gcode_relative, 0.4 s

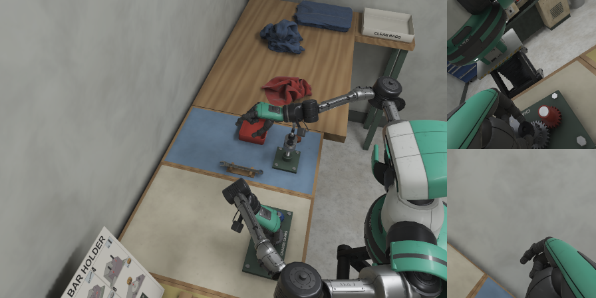R 564 -241 231, 61 10 -79, 78 13 61, 39, tips 15 9 124, 16 84 126, 6 43 74, -10 40 66, -22 40 60. L 421 79 75, 0 0 -100, 100 9 0, 10, tips 16 -30 124, 15 -65 125, 7 -45 63, -10 -42 56, -22 -42 51. Base. Camera 404 798 1142, 16 -70 -70, -96 -26 4

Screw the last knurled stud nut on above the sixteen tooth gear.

T1 G91 G1 X0.0 Y0.0 Z0.0 A0.0 B0.0 C0.0 S39.5
T2 G91 G1 X0.0 Y-0.5 Z-0.4 A-0.2 B0.2 C23.0 S11.3
T2 M100 (thumb) -0.5 17.4 5.0
T2 M100 (index) -2.5 -17.2 5.0
T2 M100 (ring) 0.1 1.0 0.1
